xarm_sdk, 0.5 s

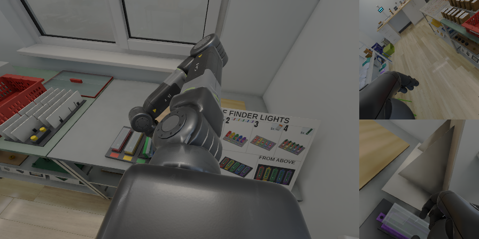R 78 -407 59, -1 -11 -99, -100 6 0, 19, tips 17 23 107, 18 68 108, 7 45 63, -11 43 56, -22 42 51. L 517 139 524, 0 0 -100, -100 0 0, 96, tips 15 12 123, 21 -106 124, 4 -106 125, -13 -107 122, -28 -104 102. Base. Head -81 47. Camera 24 -80 598, 7 -67 -74, -99 -15 4
right.set_servo_cartesian([78.2, -406.9, 59.3, 180.0, -6.4, -93.4])
right.set_gripper_position(169)
right.move_thumb(17.4, 22.6, 107.4)
right.move_index(17.7, 68.5, 108.4)
right.move_middle(6.6, 45.0, 62.6)
right.move_ring(-10.6, 42.8, 56.5)
right.move_little(-22.2, 41.6, 51.3)
left.set_servo_cartesian([516.7, 139.0, 524.1, 180.0, 0.1, -90.1])
left.set_gripper_position(850)
left.move_thumb(15.1, 12.0, 123.1)
left.move_index(21.1, -105.7, 124.2)
left.move_middle(4.0, -106.2, 125.3)
left.move_ring(-12.5, -106.9, 121.5)
left.move_little(-28.1, -104.4, 102.2)
base.move(0.0, 0.0, 0.0)
head.move(-81.3, 46.9)

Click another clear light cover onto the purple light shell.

right.set_servo_cartesian([78.4, -404.5, 55.4, 180.1, -6.2, -93.6])
right.set_gripper_position(35)
right.move_thumb(17.8, 31.8, 104.0)
right.move_index(19.2, 57.9, 104.2)
right.move_middle(6.6, 45.0, 62.5)
right.move_ring(-10.8, 43.1, 56.3)
right.move_little(-21.8, 41.6, 51.2)
left.set_servo_cartesian([516.8, 139.3, 524.1, 179.9, 0.1, -90.0])
base.move(0.1, 0.1, 0.0)
